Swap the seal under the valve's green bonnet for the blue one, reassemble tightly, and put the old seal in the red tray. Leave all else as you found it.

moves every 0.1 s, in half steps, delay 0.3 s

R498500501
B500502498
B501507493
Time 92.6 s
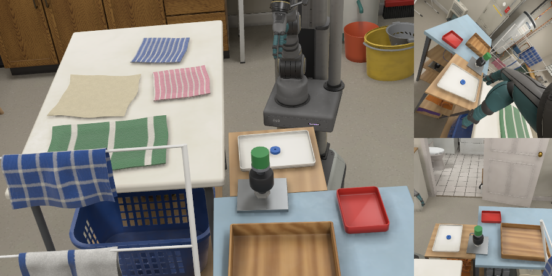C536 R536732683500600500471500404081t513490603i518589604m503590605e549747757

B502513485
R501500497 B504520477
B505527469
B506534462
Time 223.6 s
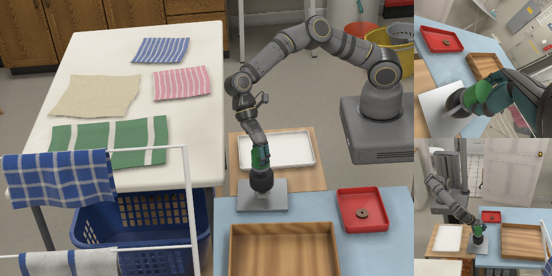C536 R512765585500600501515501401044t513511604i518567605m503567605e563703661

R499504504498630501500t506543484i499472492m501485496
R499502504498622501500t507549478i499467489m501482495
R501502504498614501500t507549477i498466488
R501502502500612500500t507548478
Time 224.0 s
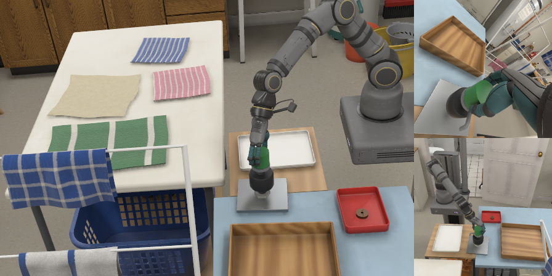C536 R512765585501600501440502420043t512511604i519567605m503567605e580688654

R502500499501616502500t510545481i490470490m500482495
R501500497503626503500t514537486i485474492m500486496
R499500498503634503500t517530491i485477494m501489497
R498500501503640503500t516523495i489481496m502491498
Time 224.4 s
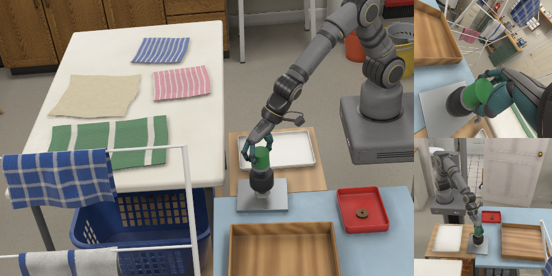C536 R512765586502600499403502474038t504515603i531564604m503567605e591686641

R497500499503632503500t512519497i492484498m503494499
R499502498504612501500t505520496i496485497
R499502498504590501500t501526495i499484497
R499502498504576499500t501535490i500479495m501492498
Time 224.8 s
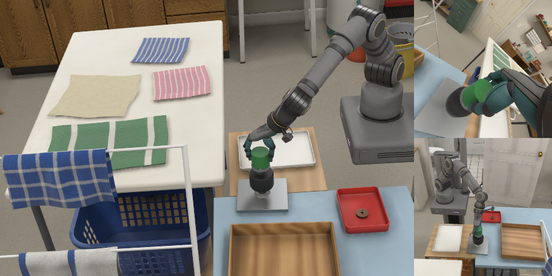C536 R512765586501600498413501549043t519510605i517567605m503565605e590692628

R500502500502570499500t504547481i500470491m501487496
R499502503502570499500t506550477i500467489m501484495
R499502503502562499500t508550477
R501504502502542499500t509548479i499468490
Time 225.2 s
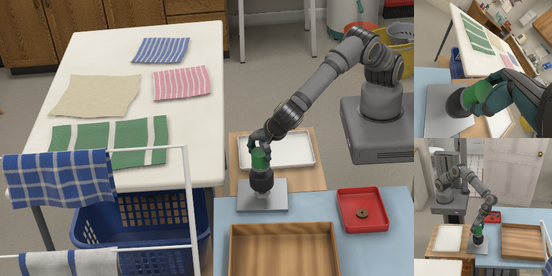C536 R512765586500600499446501584043t513511604i517567605m503566605e584703619

Rt510545482i497471491m501485496
Rt511539487i497475493m501488497
Rt513532491i498480496m501490498
Rt513527494i498484497m500492499
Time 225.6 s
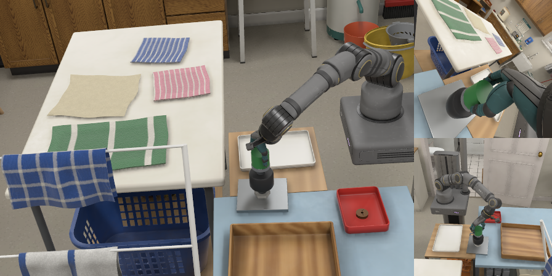C536 R511765585500600499470501595043t509511604i518566605m504566605e579711616

Rt513524495i498486497m500493498
Rt513524496i498486498m500493499
R501502504502504499500t513528494i498484497m500492499
R501502502502516499500t513538488i498477494m500489497
R501502502502532499500t513545482i499472492m500485496
R501502504502534499500t514548479i499469490m500484495
Rt516548479
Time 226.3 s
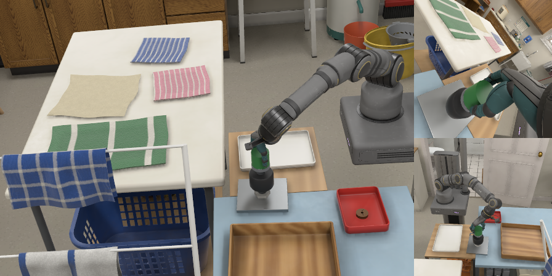C536 R512765586500600499471501596044t510510604i518567605m504567605e579711615

Rt519546481i498471491m499484496
R504502505501508497500t521543483i498474492m499485496
Rt522537487i497478494m499488497
Rt520531492i496481496m499490498
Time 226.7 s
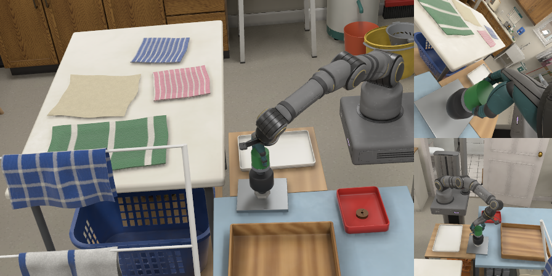C536 R511765585499600500484500599043t505511604i519566605m505567605e576717614

Rt518526494i496485497m499492498
Rt517524496i496487498m499493499
Rt511514499i498492499m499495499
Rt502503500i500498500m500499500
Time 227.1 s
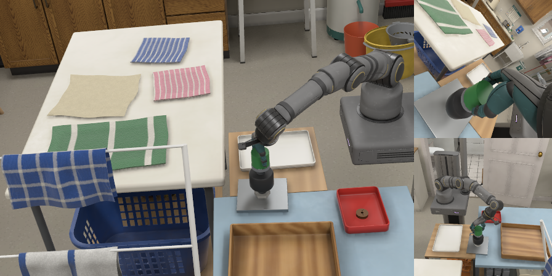C536 R511765586500600500485500599044t506510604i520566605m504567605e575717614

Rt501500500i500501500m500501500
Rt500499500i500502500m501502500
R501502502500502500500t501499500i500502500m500502500
Rt501498500i500502500m500503500
Rt503493500i499507500m500507500
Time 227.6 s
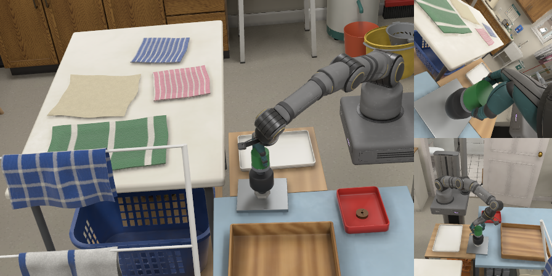C536 R512765586500600500486500599047t505508604i520568605m504568605e575718614

Rt506489500i498511500m499512500
Rt505494501i498508500m499508500
Rt504499501i499502500m499503500
R501490502t502497501i499504500m500503500
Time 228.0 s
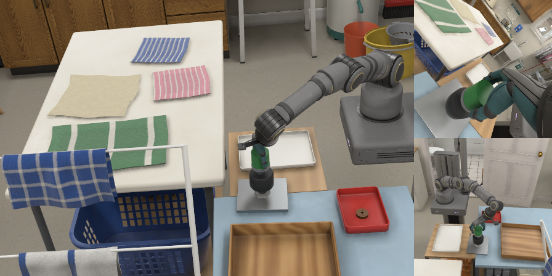C536 R512766586500600500487500599061t508502604i519575606m504576606e575718614

R499470503t502492499i499509499m500509499
R501446504497498503500t501491498i500510498m500510499
R504426505493490509500i500506499m500507500
R512416511489482517500
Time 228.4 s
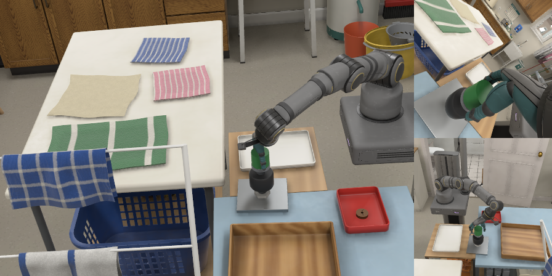C536 R512764586500600500487500599075t512496605i518583606m504583605e575718614

R521414518487476524500
R530418525484474527500
R539424531485472529500
R544430535485472529500
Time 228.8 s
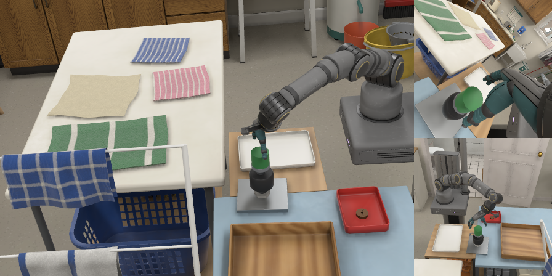C536 R513752587493600495479504598081t512490603i518589604m504590605e582705618

R547438536487474530500
R546446535490476527500
R539458531493480522500
R528470524495486515500
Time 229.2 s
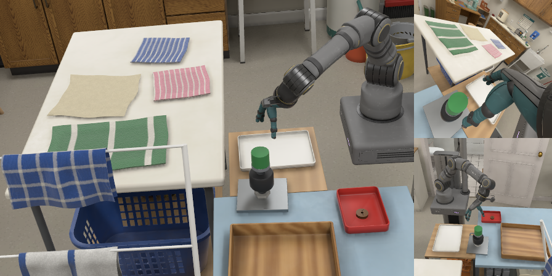C536 R519739591477596484463507592081t513490603i518589604m504590605e597687632

R515484514497492510500
hold
hold
hold
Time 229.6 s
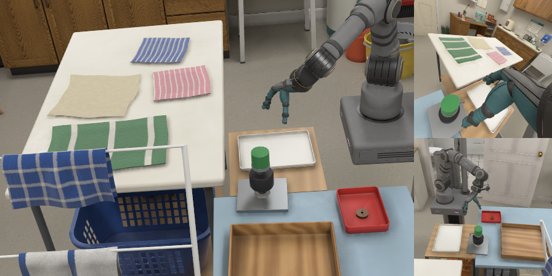C536 R524734595469593478454506588081t513490603i518589604m504590605e603682641

hold
hold
hold
hold
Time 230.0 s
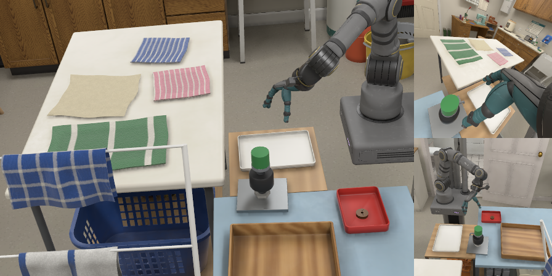C536 R525733595468592477453505588081t513490603i518589604m504590605e605681643

hold
hold
hold
hold
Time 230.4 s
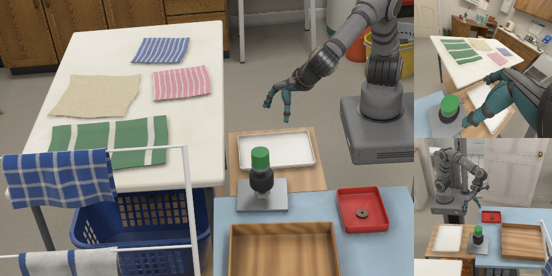C536 R525733595468592478453505588081t513490603i518589604m504590605e604681643

hold
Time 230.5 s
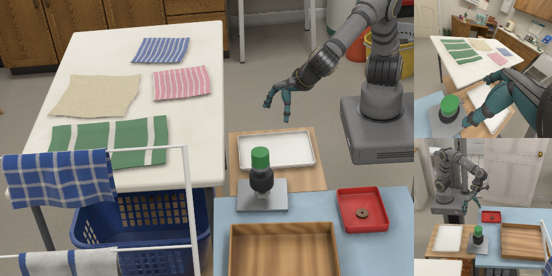C536 R525733595468592478453505588081t513490603i518589604m504590605e604681643

hold
hold
hold
hold
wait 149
done
